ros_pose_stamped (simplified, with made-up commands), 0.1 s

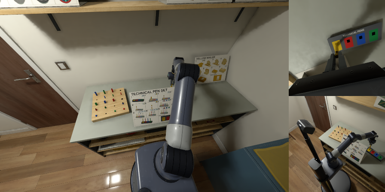R 645 -230 984, 0 -1 -100, -11 -99 1, 12. Base. Head -9 49. Camera 19 140 1598, 64 -11 -76, -16 -99 0
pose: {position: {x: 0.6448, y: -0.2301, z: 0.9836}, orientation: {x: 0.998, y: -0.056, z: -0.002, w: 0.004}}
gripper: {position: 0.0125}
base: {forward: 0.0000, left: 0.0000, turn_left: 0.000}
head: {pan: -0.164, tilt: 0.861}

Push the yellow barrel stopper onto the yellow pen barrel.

pose: {position: {x: 0.6449, y: -0.2300, z: 0.9786}, orientation: {x: 0.998, y: -0.057, z: -0.002, w: 0.004}}
gripper: {position: 0.0000}
